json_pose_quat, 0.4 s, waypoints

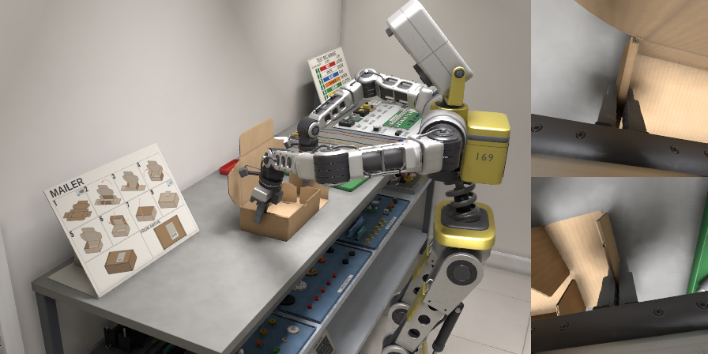R 476 -145 890, 0 1 -100, -19 -98 -1, 2. L 548 176 907, 27 -5 -96, -19 -98 0, 9. Base. Camera 69 1688 1699, 27 -88 -38, -96 -29 0
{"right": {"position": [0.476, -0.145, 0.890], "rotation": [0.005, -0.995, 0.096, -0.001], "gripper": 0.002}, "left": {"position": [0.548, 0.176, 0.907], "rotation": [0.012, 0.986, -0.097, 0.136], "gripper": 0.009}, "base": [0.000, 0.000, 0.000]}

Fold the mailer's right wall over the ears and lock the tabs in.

{"right": {"position": [0.477, -0.139, 0.912], "rotation": [0.004, -0.995, 0.096, 0.000], "gripper": 0.000}, "left": {"position": [0.547, 0.176, 0.899], "rotation": [0.013, 0.986, -0.097, 0.132], "gripper": 0.000}}
